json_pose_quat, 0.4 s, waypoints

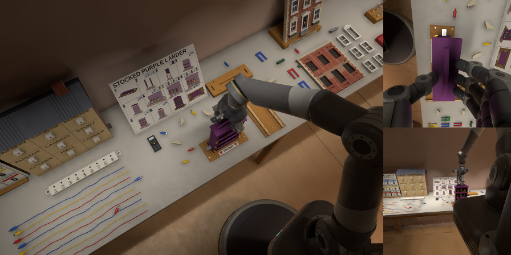R 589 -90 251, 6 -3 -100, 98 -19 7, 28, tips 0 -28 176, 30 24 178, 0 24 178, -30 24 178. Base. Camera 344 343 1300, 28 -26 -92, -67 -74 0
{"arm": {"position": [0.589, -0.090, 0.251], "rotation": [0.033, 0.772, 0.634, 0.013], "gripper": 0.028, "thumb": [0.000, -0.028, 0.176], "index": [0.030, 0.024, 0.178], "middle": [0.000, 0.024, 0.178], "ring": [-0.030, 0.024, 0.178]}, "base": [0.000, 0.000, 0.000]}

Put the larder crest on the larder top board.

{"arm": {"position": [0.589, -0.090, 0.262], "gripper": 0.032, "thumb": [0.000, -0.029, 0.176], "index": [0.030, 0.026, 0.178], "middle": [0.000, 0.026, 0.178], "ring": [-0.030, 0.026, 0.178]}}
